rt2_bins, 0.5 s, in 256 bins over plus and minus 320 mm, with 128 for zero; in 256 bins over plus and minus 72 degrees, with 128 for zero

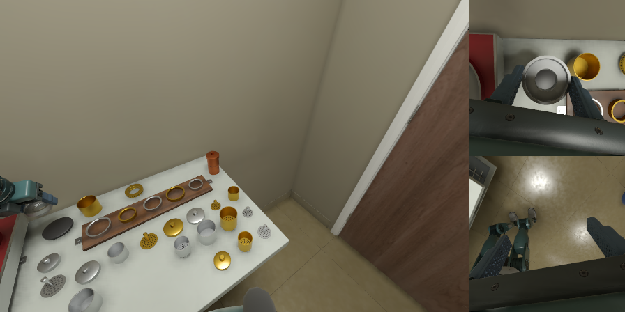R 358 -400 384, 0 0 -100, 0 -100 0, 110. L 400 619 126, 41 22 -88, 47 -88 0, 65. Base. Camera 116 9 568, 79 8 -60, 11 -99 0

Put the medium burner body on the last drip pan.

0 128 128 128 128 128 128 0 87 167 130 128 128 128 129 128 128 128
